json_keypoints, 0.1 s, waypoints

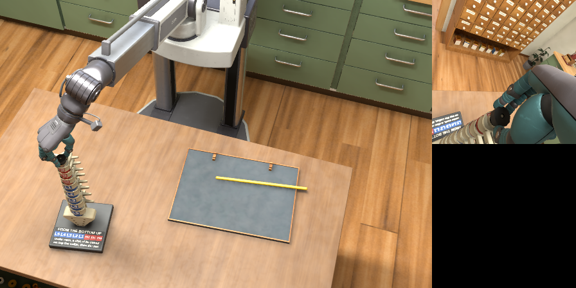R 854 -60 373, 0 0 -100, 78 -62 0, 18, tips 9 30 122, 25 63 123, 6 64 123, -8 29 71, -16 30 60. Base. Camera 1570 564 1615, -58 -15 -80, -29 96 3
{"arm": {"points": [853.4, -60.5, 492.7, 838.7, -48.3, 372.6, 868.7, -72.1, 372.7], "thumb": [8.9, 29.9, 121.6], "index": [25.1, 62.5, 122.9], "middle": [5.8, 63.7, 122.9], "ring": [-8.5, 29.4, 70.6], "little": [-16.3, 30.1, 60.3]}, "base": [0.0, 0.0, 0.000]}

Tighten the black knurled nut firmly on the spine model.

{"arm": {"points": [854.7, -60.1, 493.2, 849.8, -50.6, 373.2, 859.3, -71.3, 373.3], "thumb": [18.8, 45.7, 116.7], "index": [23.0, 55.4, 121.1], "middle": [5.6, 55.5, 119.9], "ring": [-8.4, 28.4, 66.6], "little": [-15.9, 30.1, 60.0]}, "base": [0.0, -0.1, 0.000]}
